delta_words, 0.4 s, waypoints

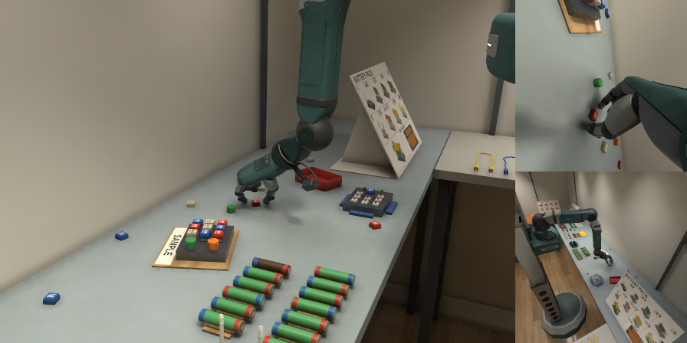R -1 410 1039, -1 84 54, -100 -1 -1, 20, tips 15 22 124, 15 72 125, 6 43 74. Base. Camera 426, 0 31 95, 100 -1 0

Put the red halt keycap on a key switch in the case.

R right 1 down 1 near 1 tipaway 8 ccw 5 open 1t500500500i500500500m500500500 B500500500
